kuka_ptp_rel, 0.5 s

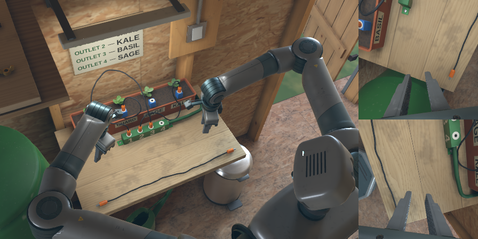R joints 101 29 -107 111 87 -81 20, 578 -131 141, 12 -10 -99, 87 -47 15, 30. L joints 98 45 -98 97 84 -86 -20, 672 305 176, 16 11 -98, -94 -30 -18, 30. Torso joints 736. Base. Camera -40 521 1314, 47 -39 -79, -57 -82 7

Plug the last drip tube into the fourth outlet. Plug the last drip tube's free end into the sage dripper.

R: PTP_REL {A1 -0.84, A2 -5.43, A3 -5.89, A4 1.10, A5 3.36, A6 -10.61, A7 -2.94}
L: PTP_REL {A1 -1.30, A2 -4.44, A3 -7.60, A4 9.38, A5 -7.22, A6 -10.41, A7 3.65}
